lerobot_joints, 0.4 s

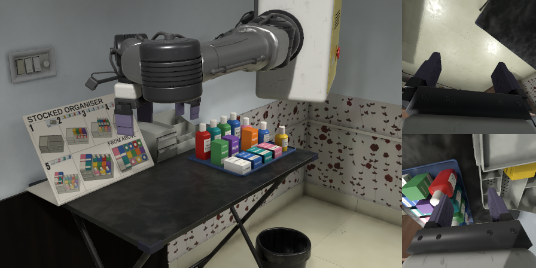R joints 77 61 -107 104 76 -64 -20, 460 -355 919, 1 0 -100, 92 -39 1, 64. L joints 97 81 -101 138 88 -87 57, 331 342 1109, 0 0 -100, 0 -100 0, 94. Torso joints 437. Base. Camera -176 1343 1467, 31 -89 -33, -95 -32 -1
{"right_j1.pos": 77.1, "right_j2.pos": 61.1, "right_j3.pos": -107.1, "right_j4.pos": 104.2, "right_j5.pos": 75.6, "right_j6.pos": -64.0, "right_j7.pos": -19.5, "right_grip.pos": 68, "left_j1.pos": 97.5, "left_j2.pos": 80.8, "left_j3.pos": -100.8, "left_j4.pos": 138.4, "left_j5.pos": 88.3, "left_j6.pos": -86.9, "left_j7.pos": 57.4, "left_grip.pos": 100, "t1.pos": 436.8, "forward.pos": 0.0, "left.pos": 0.0, "turn_left.pos": 0.0}

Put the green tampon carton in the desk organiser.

{"right_j1.pos": 73.9, "right_j2.pos": 66.7, "right_j3.pos": -109.0, "right_j4.pos": 122.6, "right_j5.pos": 64.7, "right_j6.pos": -65.9, "right_j7.pos": -4.5, "right_grip.pos": 68, "left_j1.pos": 97.5, "left_j2.pos": 80.8, "left_j3.pos": -100.8, "left_j4.pos": 138.4, "left_j5.pos": 88.3, "left_j6.pos": -86.9, "left_j7.pos": 57.4, "left_grip.pos": 100, "t1.pos": 436.7, "forward.pos": 0.0, "left.pos": 0.0, "turn_left.pos": 0.0}
